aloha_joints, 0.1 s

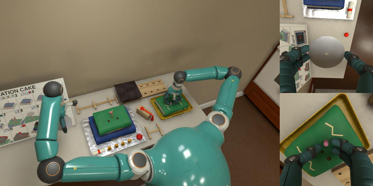R joints 121 86 -87 129 101 -81 15, 413 -231 72, 0 -1 -100, 61 79 -1, 21, tips 0 -20 145, 12 19 147, -12 19 146. L joints 126 104 -75 98 -71 109 -160, 441 437 237, 0 1 -100, -100 9 0, 78, tips 0 50 146, 12 -46 147, -12 -46 147. Torso joints 367. Base. Camera -171 463 1133, 52 -39 -76, -48 -87 11
[2.205, 1.821, -1.305, 1.713, -1.239, 1.896, -2.791, 0.62, 0.000, 0.050, 0.146, 0.012, -0.046, 0.147, -0.012, -0.046, 0.147, 2.109, 1.504, -1.519, 2.244, 1.756, -1.406, 0.263, 0.17, 0.000, -0.020, 0.145, 0.012, 0.019, 0.147, -0.012, 0.019, 0.146, 0.367, 0.000, 0.000, 0.000]

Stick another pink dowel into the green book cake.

[2.205, 1.820, -1.305, 1.712, -1.239, 1.897, -2.791, 0.50, 0.000, 0.047, 0.146, 0.012, -0.043, 0.147, -0.012, -0.044, 0.147, 2.098, 1.503, -1.523, 2.248, 1.746, -1.397, 0.265, 0.17, 0.000, -0.019, 0.145, 0.012, 0.019, 0.147, -0.012, 0.019, 0.146, 0.367, 0.000, 0.000, 0.000]
